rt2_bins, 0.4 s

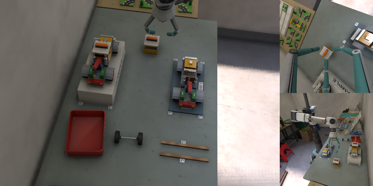R 659 -408 138, 12 -40 -91, -24 88 -42, 53, tips 0 -34 198, 28 16 198, -28 16 199. Camera 372 553 1016, 22 -58 -79, -92 -39 3

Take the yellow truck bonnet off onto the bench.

0 63 155 125 112 124 128 165 128 128 128 128 128 128 128 128 128
